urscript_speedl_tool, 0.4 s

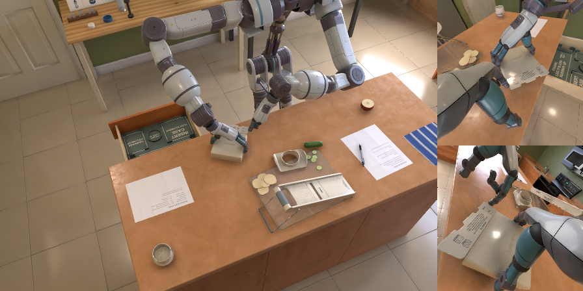R -17 1465 1112, 0 100 0, 96 0 -26, 119, tips 22 -29 143, 30 143 146, 6 142 148. L 110 1427 1240, -27 90 35, 34 -25 91, 59, tips 21 -3 154, 21 -109 155, 8 -54 93. Base. Camera 1681, -4 79 61, 100 5 0

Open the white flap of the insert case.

speedl(in_tool([0.000, 0.000, 0.000, 0.00, 0.00, 0.00]), a=5) # right
rq_move(0) # right
set_thumb([0.000, -0.003, 0.000]) # right
set_index([-0.001, -0.004, 0.002]) # right
set_middle([0.000, 0.000, 0.000]) # right
speedl(in_tool([0.011, -0.014, -0.031, 0.00, 0.00, 0.00]), a=5) # left
rq_move(122) # left
set_thumb([0.000, 0.000, 0.000]) # left
set_index([0.001, -0.006, 0.000]) # left
set_middle([0.000, 0.000, 0.000]) # left
set_base([0.000, 0.000, 0.000])
